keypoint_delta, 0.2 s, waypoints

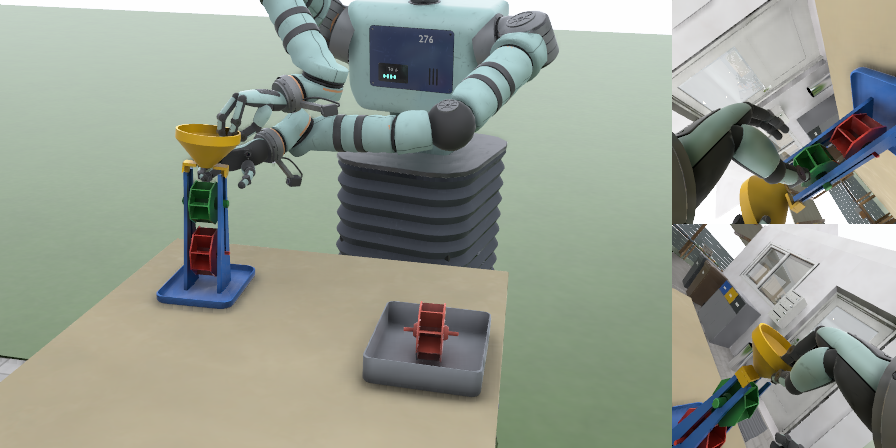R -163 313 1372, -48 82 -32, -72 -57 -40, 0, tips 11 33 103, 18 41 105, 3 46 106. L -186 404 1439, -16 27 -95, 99 0 -17, 52, tips 13 -6 105, 18 -71 105, 3 -71 105. Base. Camera 1366, 1 31 95, 100 -3 0

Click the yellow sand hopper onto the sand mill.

R498502499501502502501503502t512546456i495470478m502481489 L499500499506500500497501502t500500500i500500500m500500500 B500500500
